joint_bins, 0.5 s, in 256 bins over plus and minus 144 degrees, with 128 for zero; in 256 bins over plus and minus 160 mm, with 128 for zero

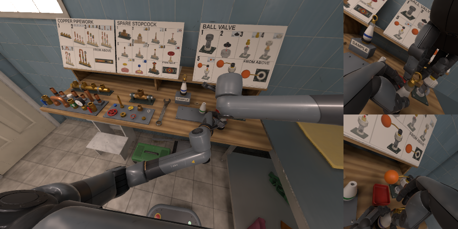R joints 91 71 -93 128 58 -94 123, 552 -197 131, 5 -6 -100, 70 -71 8, 30, tips 17 22 123, 25 68 125, 6 70 124, -13 40 65. L joints 25 8 -59 97 -30 -49 134, 544 -193 71, 36 -85 -39, -92 -39 0, 21, tips 18 -26 124, 25 -62 124, 6 -65 124, -14 -43 57. Torso joints 639. Camera 129 11 514, 68 9 -73, 13 -99 0

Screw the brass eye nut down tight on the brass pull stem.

126 135 128 132 122 139 116 46 128 133 127 128 125 128 128 124 128 128 128 129 128 128 128 128 128 128 128 15 128 128 128 128 128 128 128 128 128 128 128 128 128
